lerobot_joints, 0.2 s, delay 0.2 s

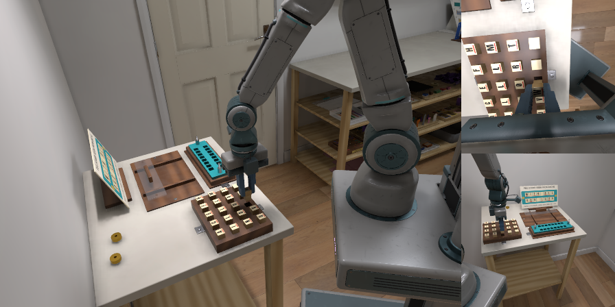R joints 9 14 14 135 -6 31 -117, 398 22 79, 0 0 -100, -80 -60 0, 18. Torso joints 520. Base. Camera 243 714 615, 23 -83 -51, -97 -22 -8
{"j1.pos": 9.1, "j2.pos": 13.6, "j3.pos": 14.0, "j4.pos": 135.5, "j5.pos": -6.4, "j6.pos": 31.2, "j7.pos": -116.6, "grip.pos": 16, "t1.pos": 520.1, "forward.pos": 0.0, "left.pos": 0.0, "turn_left.pos": 0.0}

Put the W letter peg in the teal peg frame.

{"j1.pos": 14.6, "j2.pos": 14.5, "j3.pos": 11.9, "j4.pos": 125.5, "j5.pos": -4.6, "j6.pos": 40.4, "j7.pos": -126.3, "grip.pos": 0, "t1.pos": 519.7, "forward.pos": 0.0, "left.pos": 0.0, "turn_left.pos": 0.0}
